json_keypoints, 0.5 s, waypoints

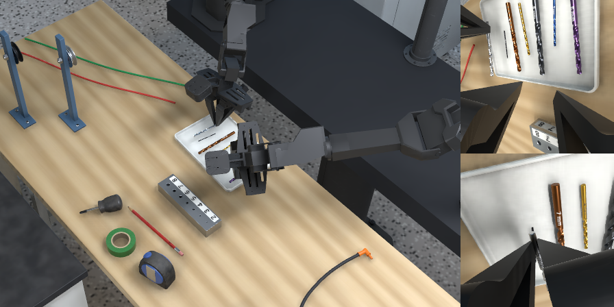R 403 -130 46, 28 5 -96, -2 100 5, 4. L 475 9 91, -9 -65 -75, 41 67 -63, 27. Camera 1212 763 1383, -44 -46 -77, -75 66 3
{"right": {"points": [369.3, -136.4, 160.8, 403.0, -141.7, 45.2, 402.5, -118.1, 46.3]}, "left": {"points": [485.5, 87.6, 181.1, 484.3, 24.8, 76.2, 465.3, -6.3, 105.5]}}

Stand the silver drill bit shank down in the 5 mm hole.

{"right": {"points": [370.7, -113.0, 153.5, 433.6, -101.6, 51.4, 429.7, -82.1, 53.1]}, "left": {"points": [487.7, 65.8, 160.2, 479.2, -14.1, 68.6, 459.5, -36.1, 99.6]}}
